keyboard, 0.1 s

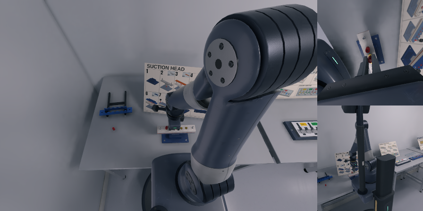R 66 628 297, 0 100 0, -3 0 100, 12. Base. Head -2 56. Camera 744, 0 83 56, 100 0 0

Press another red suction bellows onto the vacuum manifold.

> f2 x12
